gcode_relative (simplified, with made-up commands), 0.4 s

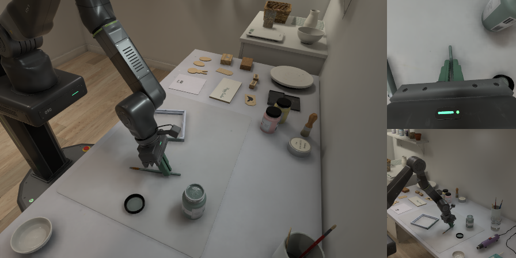R 657 -95 20, 38 3 -93, 25 -97 7, 7. Camera 874 -482 590, -25 70 -67, 92 38 5

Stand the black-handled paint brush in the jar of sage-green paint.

G91 G1 X1.4 Y-0.7 Z11.5 A0.0 B-0.6 C0.0 S0.3
